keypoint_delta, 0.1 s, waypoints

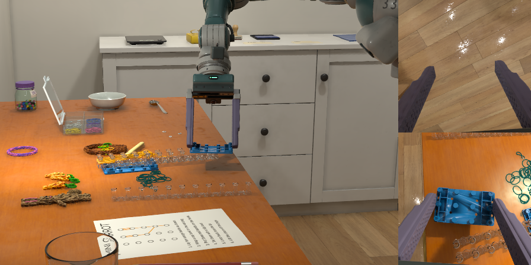R 27 339 1241, -2 80 -60, -100 0 3, 76. L 492 355 958, -5 100 -1, 25 3 97, 80. Camera 396, 0 25 97, 100 0 0

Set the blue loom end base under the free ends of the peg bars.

R501507494489503503508504505 L500500500501499501501500501
